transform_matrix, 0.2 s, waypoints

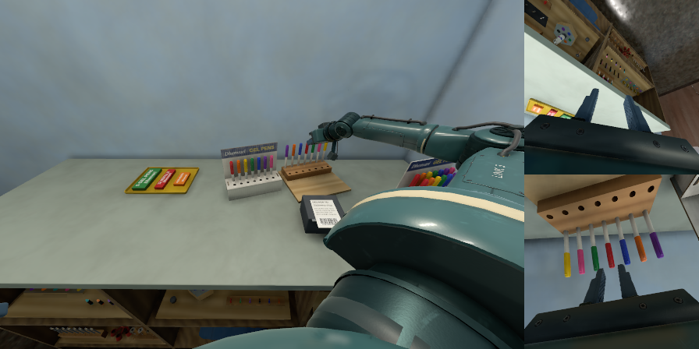R 480 -658 177, 73 -30 -62, 38 92 0, 24. L 467 244 138, 42 -7 -90, 17 99 0, 46. Base. Head -40 36. Camera 97 -56 495, 62 -52 -58, -64 -77 0
right matrix: -0.571 0.380 0.728 0.480 0.232 0.925 -0.301 -0.658 -0.788 -0.003 -0.616 0.177; gripper: 0.024
left matrix: -0.891 0.171 0.420 0.467 0.155 0.985 -0.072 0.244 -0.426 0.001 -0.905 0.138; gripper: 0.046
base: 0.000 0.000 0.000
head: -0.698 0.621

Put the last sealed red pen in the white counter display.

right matrix: -0.571 0.381 0.727 0.487 0.233 0.925 -0.301 -0.661 -0.787 -0.003 -0.617 0.171
